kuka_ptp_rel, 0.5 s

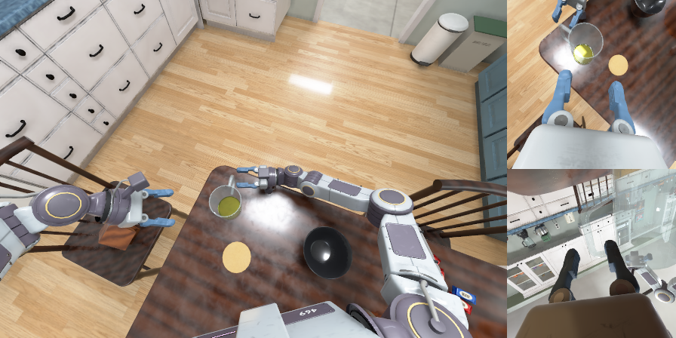R joints 56 37 86 81 -10 -34 60, 435 -15 839, 21 98 -5, -98 21 0, 37. L joints 152 -4 -30 118 -69 -36 -74, 338 168 1007, -1 -61 -79, -100 1 0, 55. Torso joints 510. Base. Head -12 68. Camera 216 -12 1448, 37 -8 -93, -21 -98 0

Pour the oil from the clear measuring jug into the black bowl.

R: PTP_REL {A1 0.34, A2 -4.29, A3 0.03, A4 -2.61, A5 0.16, A6 1.72, A7 0.31}
R: GRIP(34.5)
